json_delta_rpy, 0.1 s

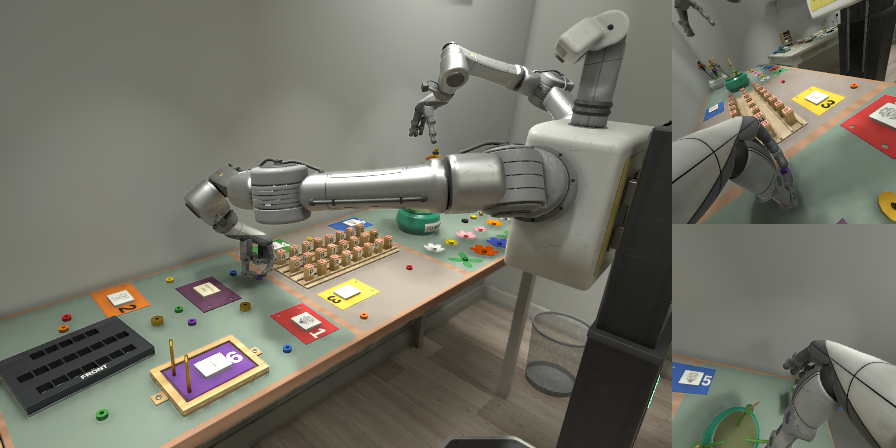R 602 -306 317, 0 0 -100, 87 -49 0, 104, tips 9 -10 133, 25 112 135, 7 113 135, -11 113 131. L 634 333 26, -23 6 -97, 24 97 0, 2, tips 17 -37 123, 19 -63 125, 7 -47 75, -11 -44 67. Base. Camera -181 966 569, 62 -70 -36, -73 -68 5

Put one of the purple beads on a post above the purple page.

{"left": {"position": {"x": -10.6, "y": 15.2, "z": 7.4}, "rotation": {"roll": 0.1, "pitch": 0.0, "yaw": 3.3}, "grip": 0.00, "middle": {"middle_x": 0.1, "middle_y": -0.1, "middle_z": -2.1}, "ring": {"ring_x": 0.0, "ring_y": -1.0, "ring_z": -0.6}}}
